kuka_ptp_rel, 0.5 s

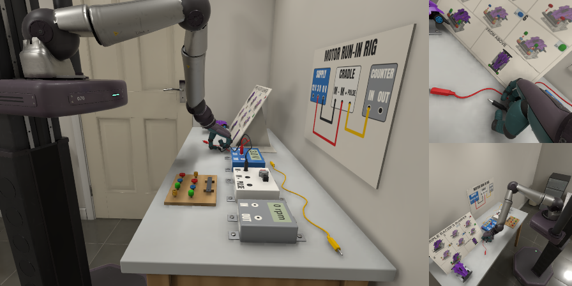R joints -28 77 38 95 43 -40 -53, 362 464 0, -7 10 -99, 83 56 0, 12, tips 17 28 106, 17 66 108, 6 43 74, -10 40 66, -21 39 60. Torso joints 787. Base. Camera 628 -470 315, -28 92 -28, 95 30 1

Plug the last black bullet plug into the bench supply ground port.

PTP_REL {A1 -0.17, A2 0.02, A3 -0.12, A4 -0.19, A5 0.11, A6 0.11, A7 0.01}
GRIP(5.3)
SET_thumb({thumb_x 0.0, thumb_y 4.9, thumb_z -0.3})
SET_index({index_x 0.6, index_y -5.1, index_z 0.2})
